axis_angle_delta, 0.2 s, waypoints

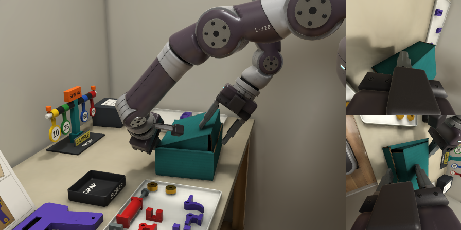R 425 -51 929, 53 20 -83, 83 8 55, 62. L 584 -36 873, 3 -72 -69, -16 -69 71, 0. Base. Camera 241 855 1276, 30 -90 -31, -95 -31 0

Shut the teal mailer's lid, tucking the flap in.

right position: -0.6 0.0 -0.8; rotation: -0.19 0.98 -0.09 5.3
left position: 0.0 0.0 0.0; gripper: 0.3
base: 0.0 0.0 0.0
